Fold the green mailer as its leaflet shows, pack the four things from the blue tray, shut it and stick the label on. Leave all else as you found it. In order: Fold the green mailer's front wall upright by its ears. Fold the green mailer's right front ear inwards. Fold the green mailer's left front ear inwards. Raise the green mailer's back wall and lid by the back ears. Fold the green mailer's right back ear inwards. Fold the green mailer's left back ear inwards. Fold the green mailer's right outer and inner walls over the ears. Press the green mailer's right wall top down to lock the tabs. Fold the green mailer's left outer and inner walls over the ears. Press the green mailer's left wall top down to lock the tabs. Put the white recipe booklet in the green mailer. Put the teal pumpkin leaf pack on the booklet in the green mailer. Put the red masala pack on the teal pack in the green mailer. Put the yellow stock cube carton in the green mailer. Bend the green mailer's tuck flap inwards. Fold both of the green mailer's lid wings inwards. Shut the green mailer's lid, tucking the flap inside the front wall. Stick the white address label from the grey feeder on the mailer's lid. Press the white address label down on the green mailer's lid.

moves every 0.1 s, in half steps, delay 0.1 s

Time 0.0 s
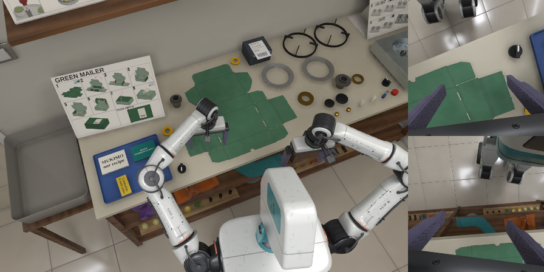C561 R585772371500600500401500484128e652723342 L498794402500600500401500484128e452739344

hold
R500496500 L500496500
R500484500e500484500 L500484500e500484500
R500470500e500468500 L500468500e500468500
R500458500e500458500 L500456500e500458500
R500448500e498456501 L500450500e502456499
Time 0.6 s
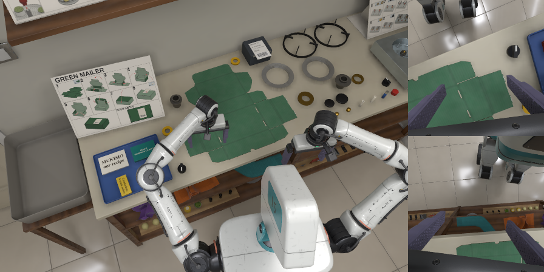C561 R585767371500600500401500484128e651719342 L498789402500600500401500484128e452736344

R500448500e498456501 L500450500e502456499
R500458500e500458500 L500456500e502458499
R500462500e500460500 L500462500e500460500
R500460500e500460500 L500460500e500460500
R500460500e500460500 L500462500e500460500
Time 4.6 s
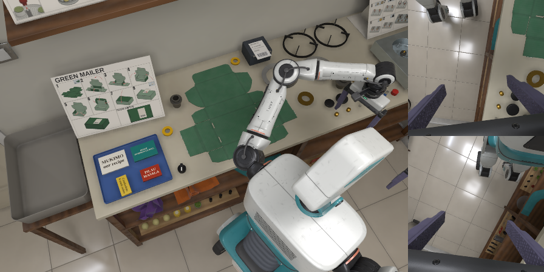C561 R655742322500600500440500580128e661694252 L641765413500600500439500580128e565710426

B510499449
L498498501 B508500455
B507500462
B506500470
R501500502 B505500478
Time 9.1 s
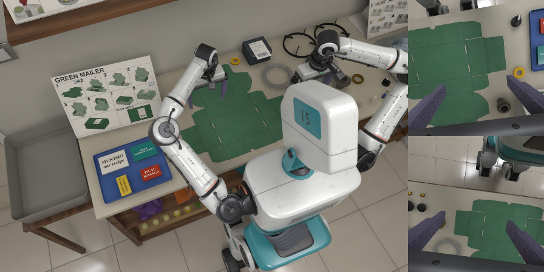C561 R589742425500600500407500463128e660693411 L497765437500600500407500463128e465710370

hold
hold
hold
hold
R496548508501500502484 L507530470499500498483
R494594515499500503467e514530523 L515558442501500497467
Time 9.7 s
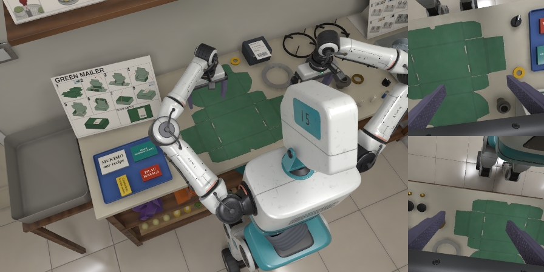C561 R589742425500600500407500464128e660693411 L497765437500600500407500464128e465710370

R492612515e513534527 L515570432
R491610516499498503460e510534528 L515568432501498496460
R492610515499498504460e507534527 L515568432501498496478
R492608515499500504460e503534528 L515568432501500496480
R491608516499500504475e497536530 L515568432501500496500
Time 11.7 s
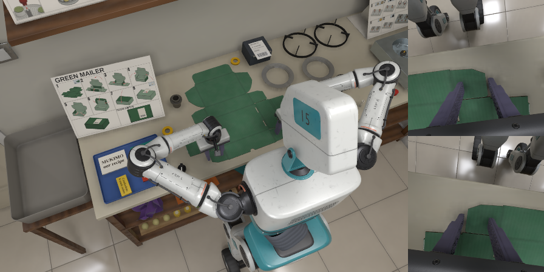C561 R584820433495600498408494462050e657723434 L506819401506600502407506463051e445731355

hold
R500504500499500503500
hold
hold
R488502496 L510502505
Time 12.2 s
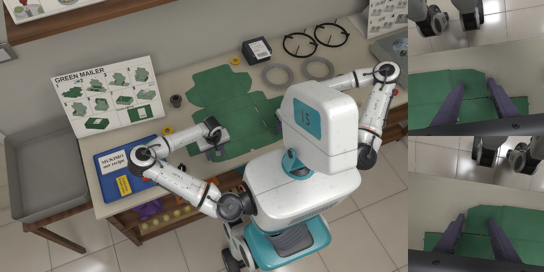C561 R584820433494600498408494462050e657724434 L506820402505600502408506462051e446731355

R478502492 L520502508
R483502493 L515502508
R488500496 L511500507501500497497
R488496496 L511496507
R488490496 L513490506
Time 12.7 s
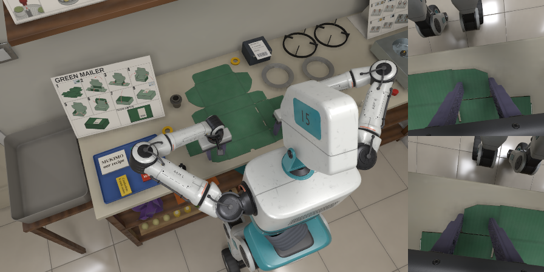C561 R582820433496600498407496462053e654723435 L507820402504600501408504462054e447731358

R488482496 L513482506
R485476494 L513476506
R485474494 L515474506
R483472493497500505507e498484494 L517472507
R480472492 L520472508
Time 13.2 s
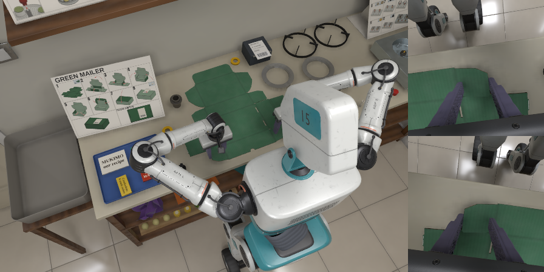C561 R582816433496600498407496462053e655721434 L507816402503600501408503462053e447729358

R483476493498500507510 L519476506504502492506
R499492496494500519507 L504490499508500480500e476510453
R522506501489500529500 L485506486511500471512
R522524497489500529500 L486524484511500471500
R513538494491500522500 L496538489509500478500
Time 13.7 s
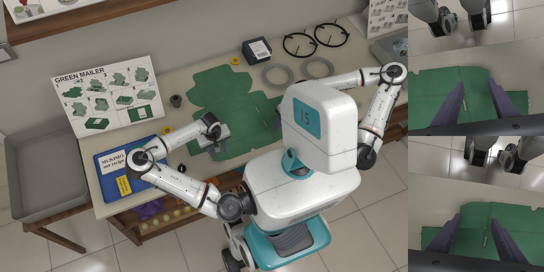C561 R581812432488599495408487463062e664724430 L508811403512599505408513462051e443730348

R504528499496500512505 L498528494506500487500
hold
R499500498500500500500 L500500500
hold
hold
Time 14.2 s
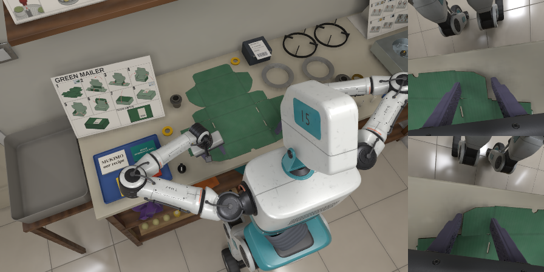C561 R584817431474596490411472464059e672731427 L507817400526596511411528464064e439736340

hold
hold
hold
hold
hold
R491500497 L516500505
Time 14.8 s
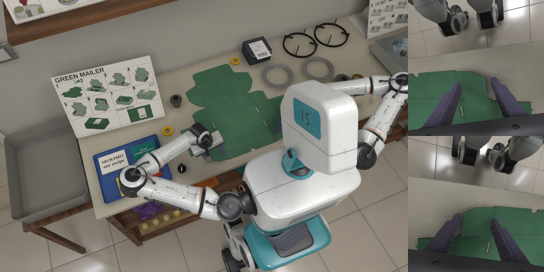C561 R583817431474596490411472464064e672731427 L507817400525596511411528464064e439736340

R480498492499500503492 L529498511499500498492
R485490492495500510500 L524488509503500491500
R489478493492500520470 L518478504508500480470
R477474487489500529500 L527476506513500470500
R458482476487498536464 L546484510515500463466
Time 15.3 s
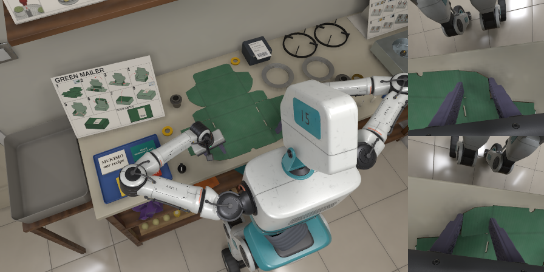C561 R584815431471595488412469465048e675732426 L508815401528595511412530463046e439737339

R473502484489500529500 L530502507511500471500
R482506483491500522500 L523506501509500478485
R492508490496500512500 L514510497
R499506498 L503508497501500496500
R503502501 L499508498
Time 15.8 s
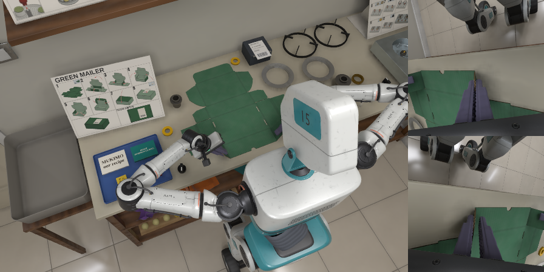C561 R577814427451585480421448468012e680738422 L516813402548585521421553468002e437742331

hold
hold
R500500500
R501500502498500501500 L500506500496500499500
R501494510496508499500e498490501 L501498504482500496500e506488530
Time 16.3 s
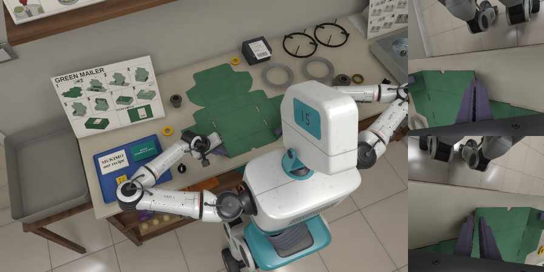C561 R577814427451585480421447468012e681739421 L516813402550584521422554468002e437743330

R503488520494516496500 L503490509466500488500
R498484526501526496500 L500488513456500483500
R496486525508534497488 L496488512453498480500
R495488523509536497500 L494488515453498478500
R493490523506534494500e495496504 L494490515453498478500
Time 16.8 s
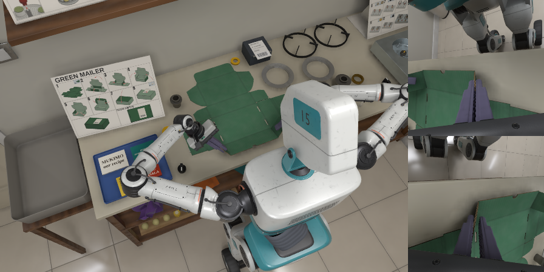C561 R577811432450586492415449486011e682736420 L516809405562578494430552451002e439742342

R494492521495524491500e484498516 L494492515460498482500
R495494516484514491500e477490520 L497494509465496482510
R496498514480508492500 L499496509470496485500
R496498512479506494500 L498498507475496487500e513514532
R496498508480506498500 L497500505479494488500
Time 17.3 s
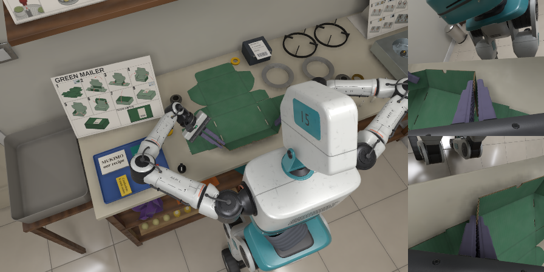C561 R576809436456589490410456504002e677734424 L514807409574562474439545435012e444747355

R500502506478506499500 L496500506484490491500
R500504506475508496500 L494500508488486496500
R501504508471512495500 L493500511492480501500
R499504511465516495500 L492506513496468514500
R499504511460520494500 L489510516499458528488
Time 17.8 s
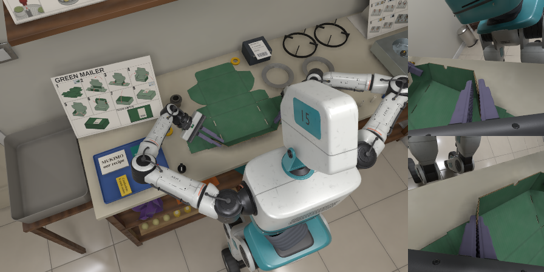C561 R576809439455585473411460521002e673735427 L513808411580556478451539422012e444749356

R501506510458524493500 L488510515496452533500e482454447
R504506511458528493500e484516514 L487510513491452530500e487456456
R505506509462532494500e494508506 L490508508484458516500
R504506507470534493500 L488510502477462501500
R506508504472540491500 L491510497473460490500
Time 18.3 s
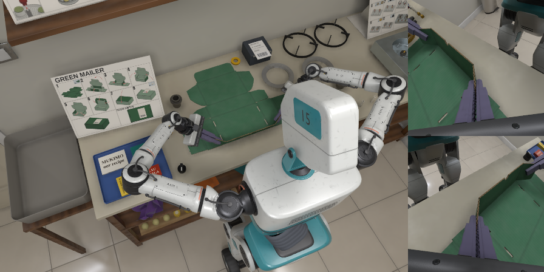C561 R576810441449572454418474551002e669740431 L511809414570571503477526406003e440741344

R508504504469548489500 L492506494472452486500
R508504499471554489500 L495506491470446487500
R508504497472558486500 L497506491469444489500
R506502498468558481500 L497504492463442491500
R504502499465558476500 L499502496455444492500e499478479
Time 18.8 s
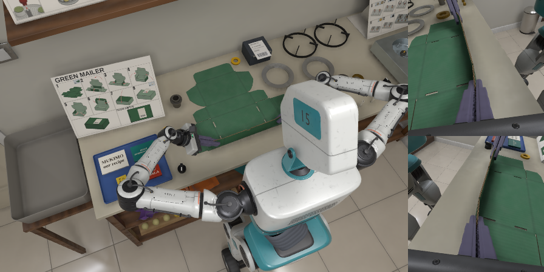C561 R577811441432563463454502589002e679743424 L509811413574563523531499405002e437744331

R499500503458552468500e505488496 L498502501447450492500e503478501
R497498505452546463500 L497502505441454492500
R494500508453542459500 L498502507437458496500
R494498508454540456500e462474532 L499500509435460501500e511472551
R492500509454536452500e448470541 L499500511434464503500e518472566
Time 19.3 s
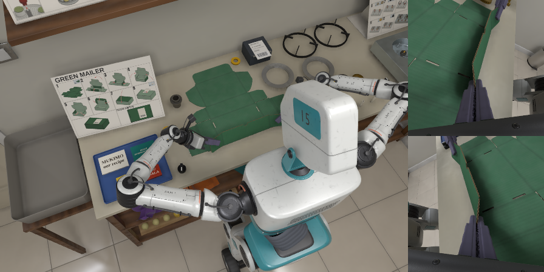C561 R576811442437570467505547588002e679740424 L509811414568570521566453441002e438738333

R491500509456532449500e431468546 L500502513434468505500
R491500509459528448500e423478547 L500502513435472509500
R490500508467526446500 L502500512437474515500e537476587
R489502506475526443500 L506500511442476523500e544480587
R489500504484524444500e417476530 L508500510450478527500e553468583
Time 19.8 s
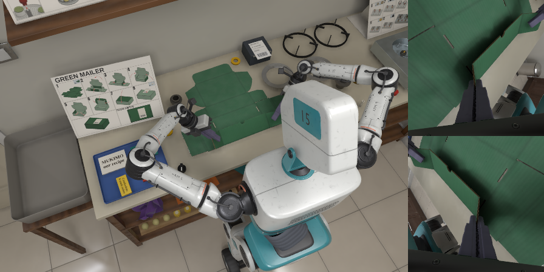C561 R573811444462580454554560559002e661733435 L510811418559580494580441497002e445731353

R494500500492514465500e449496517 L506498504468488519500e539476554
L503500501
hold
R502504499497500499500
hold
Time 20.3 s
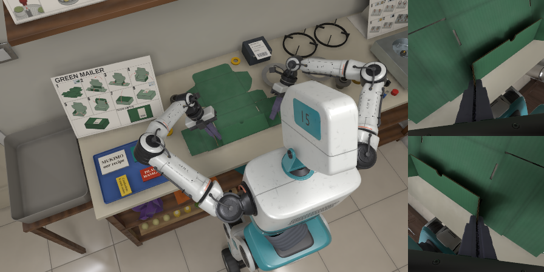C561 R572810444475585453571549551002e650729439 L510810419551585484586451514002e452726364

hold
L499502498
R499506498
hold
R499506496 L497500499
L497500497
R499504496
L497500497
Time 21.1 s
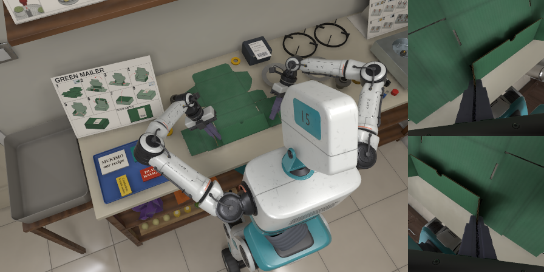C561 R572810444475585453571549551002e649729439 L510811419551585484586451514002e452726364

R499504496
R501506496497502499500
R500506494 L497500497
hold
R501504496 L497500497497502499500
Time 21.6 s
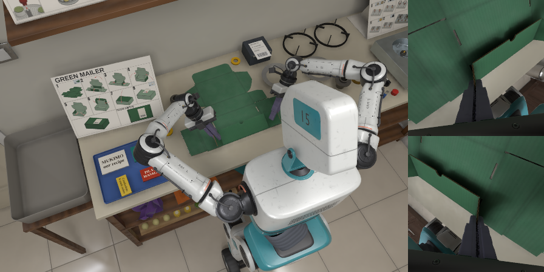C561 R571810443475585453571549551002e649729439 L510811418551585484586451514002e451726363

hold
R499506496 L497500497496502501500
R498506494 L497500497496502501500
hold
L499500496
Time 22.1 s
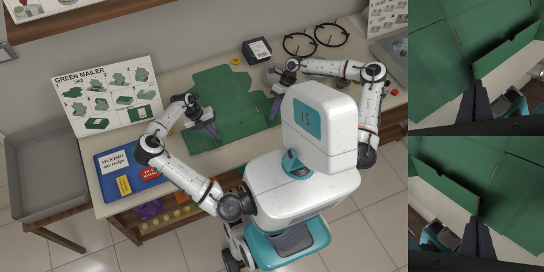C561 R571810443475585453571549551002e649729439 L509811418551585484586451513002e451727363

R501504496 L499500496
R500504494
R500506494496502499500 L497500497
L497500497
R499506496 L499500496497502499500
L497500497
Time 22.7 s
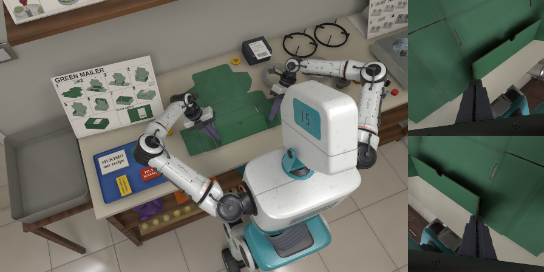C561 R571810443475585453572549550002e650729439 L509811418551585484586451513002e451727363

R501504496499498504500 L496500495501506497500
R504506494508488525500 L496502493523516488500
R511508494518474547500 L494502487546528478500
R513506494524466559500 L494500487557534475500
R512504492528464558500 L494502487558536477500
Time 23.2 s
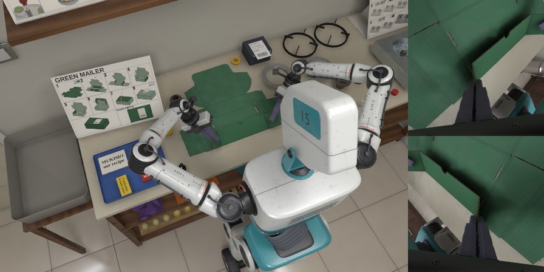C561 R572811442463582456557557560002e659733436 L508811417557582494582442495002e445731354

R510504492531462555500 L496502489559540480500
R510502492532460552500 L497500491559542487500
R506502494535458547500 L497500492558544491500e489526460
R505502496540456544500 L498502494558544496500
R503502497542452539500 L501502496556546498500
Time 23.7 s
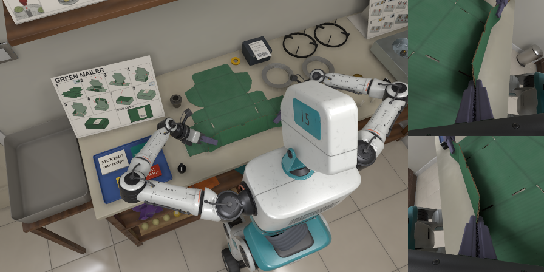C561 R575812440438568460500550586002e676745427 L507811414572568512558450436002e438743337

R503500495543450534500 L501502496556548502500
R503502495544450532500e497504503 L501502497555550507500
R501502496540454527500 L501502497549548509500
R500502500527472516500 L502502499531530504500
hold
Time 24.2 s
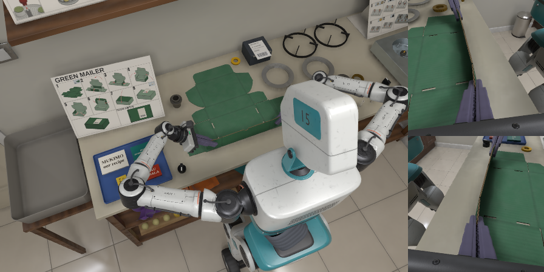C561 R575812439436564457449506586002e677748426 L507811413575565511520494402002e437748335

hold
R501500502499500503500
hold
hold
L500500500500500500500
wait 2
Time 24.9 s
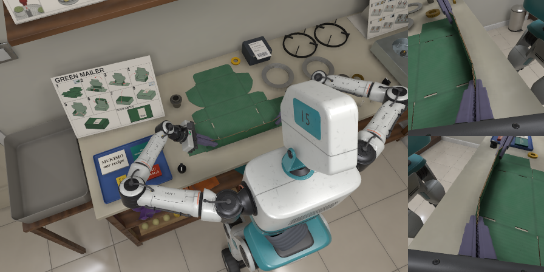C561 R575812439437565457445501584002e677748426 L507811413575565511516499401002e438748335

hold
L500502500500500500520
hold
hold
hold
R499500498 L501498502500498500500
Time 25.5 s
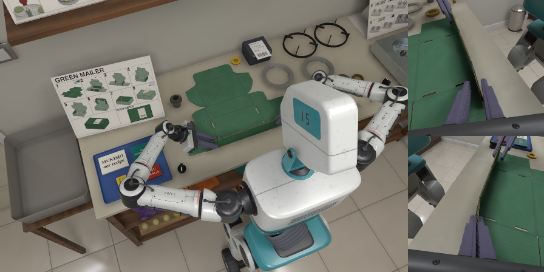C561 R575812440436564457445501584002e677749426 L507812413575565511516499401022e438748335

L511502503500484500500
L526510502499470504494
L537510504497472511500
L544504513497484516491
L546504518496492518500
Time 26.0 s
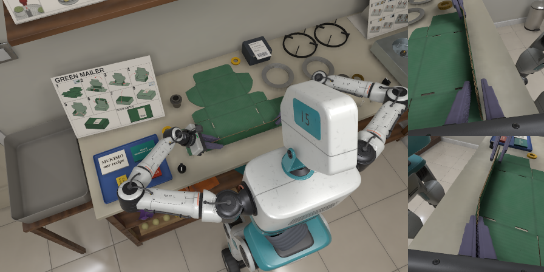C561 R575812439436564457445501584002e677749426 L513813414568569523533499405014e437747332

L546506516496494518500
L531502511497496511500
R500500500500500500522 L512500504499498504487
hold
hold
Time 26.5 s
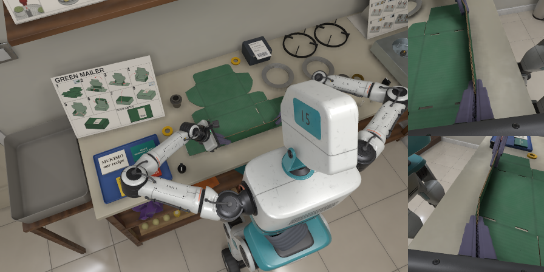C561 R575812439436564457445501584002e677749426 L521814417560577523536500407003e439742342

hold
hold
hold
R501498502500500500505
R520482510499506498500
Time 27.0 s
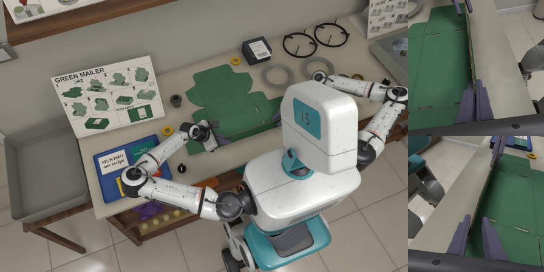C561 R575812439436564457445501584029e677749426 L521814417560577523536500407003e439742342

R544460519499514496519
R564456508505520490500
R570468489513524481508
R562484465512520479500
R549500444509512484500
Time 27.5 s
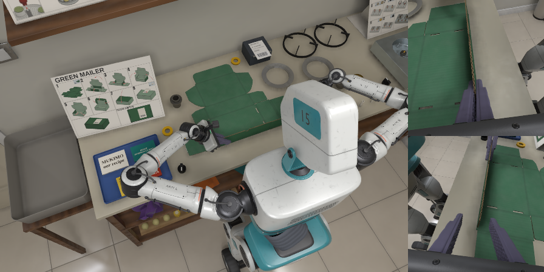C561 R588804441436571470458501591056e688746414 L521814417560577524536500407003e439742342

R528518434506506492500
R507532432
R476544453
R451548480
R457534510
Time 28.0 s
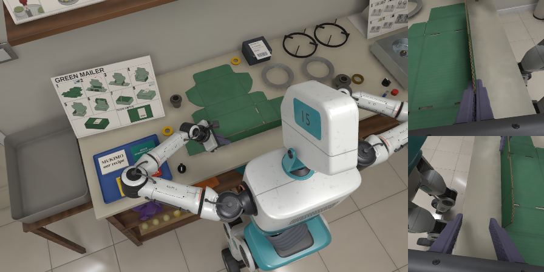C561 R591811425440577477464499593056e696748401 L521814417560577524536500407003e439742342

R478514535
R487502544
R485500543e477490533 Le499500498
R477500537 Le500494500
R469498534
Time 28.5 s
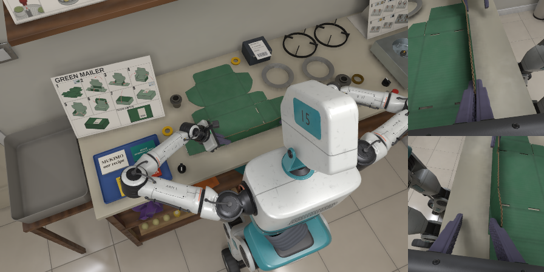C561 R584814434440577477464500593056e689747412 L521814417560577524537500407003e439742342

R462498525
R458498518
R454500507
R453500499500500500497
R456500489
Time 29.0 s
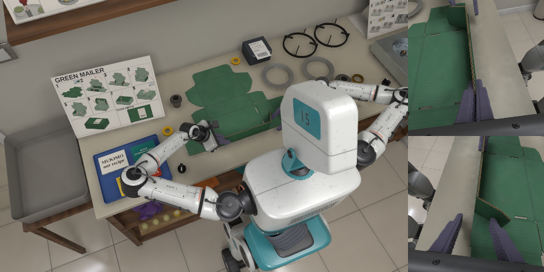C561 R573814439440577477464500593056e681746422 L521814417560577524536500407003e439741342

R458500482501500502460
R461500477501500502460
R464500474500500500467e475490519
R475500483
R485498488
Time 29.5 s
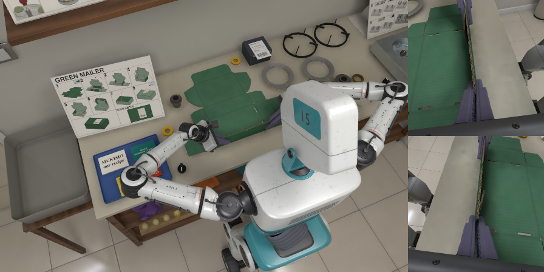C561 R564814435441577477464500593005e674744428 L520814416560577524537500407003e439741341

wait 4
L511500503
hold
hold
L511500503502500499521
hold
L510500505500502500500
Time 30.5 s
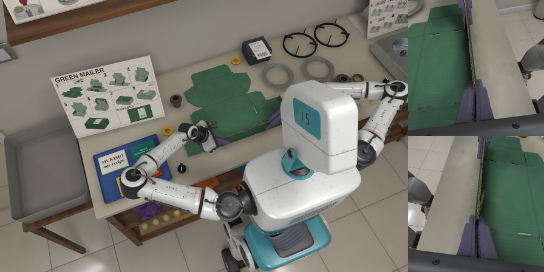C561 R564814434441577478465500594004e674744428 L520814416559577524537500407003e439741340

hold
L511500503
hold
hold
L505502503500500500500
